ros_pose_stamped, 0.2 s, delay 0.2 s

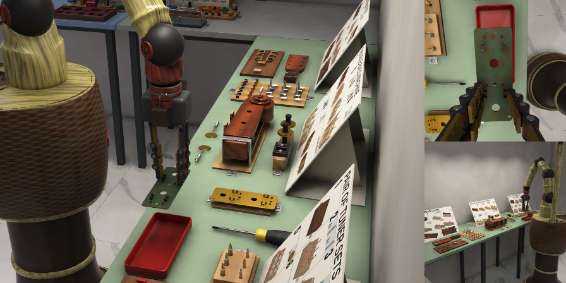R 336 -437 153, 2 1 -100, -91 42 -1, 36. Camera 243 -1487 779, 15 87 -47, 98 -17 0
pose: {position: {x: 0.3359, y: -0.4367, z: 0.1527}, orientation: {x: -0.539, y: 0.842, z: -0.001, w: 0.008}}
gripper: {position: 0.0363}

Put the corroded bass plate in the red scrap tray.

pose: {position: {x: 0.3070, y: -0.4833, z: 0.1032}, orientation: {x: -0.539, y: 0.842, z: -0.004, w: 0.002}}
gripper: {position: 0.0244}
